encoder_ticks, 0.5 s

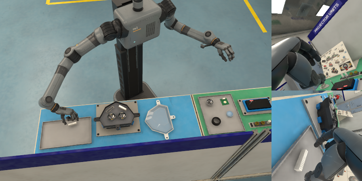R joints -24 59 30 62 114 -83 -135, 292 -671 916, 49 -8 -87, 30 95 8, 44, tips 17 5 123, 27 88 125, 6 44 74, -13 40 66. L joints -24 25 24 110 -83 15 116, 509 449 1109, 78 7 -62, -62 -5 -79, 31, tips 17 -23 123, 26 -71 125, 6 -70 124, -13 -40 67. Torso joints 783. Base. Camera 1148 -624 2322, -50 27 -82, 50 87 -2
1781,2717,2388,2751,3348,1103,507,44,17,5,123,27,88,125,6,44,74,-13,40,66,1771,2330,2320,3298,1098,2223,3371,31,17,-23,123,26,-71,125,6,-70,124,-13,-40,67,783,0,0,2048

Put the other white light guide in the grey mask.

1782,2713,2383,2752,3341,1111,507,45,17,4,123,27,87,125,6,44,74,-13,41,66,1771,2328,2321,3298,1099,2224,3370,31,17,-23,123,25,-70,124,6,-70,124,-13,-40,66,783,0,0,2048
